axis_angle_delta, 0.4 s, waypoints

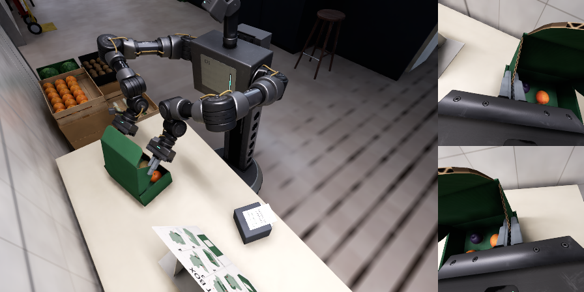R 648 -156 166, 80 3 -60, 4 -100 0, 3. L 636 78 167, 80 3 -60, 5 -100 0, 3. Base. Camera 849 628 921, -50 -43 -75, -66 75 1

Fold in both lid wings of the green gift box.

right position: -2.8 0.0 -4.5; rotation: 0.39 -0.88 -0.27 4.2; gripper: 0.5
left position: -2.8 -0.2 -4.5; rotation: -0.20 -0.92 0.34 4.3; gripper: 0.5
base: 0.0 0.0 0.0
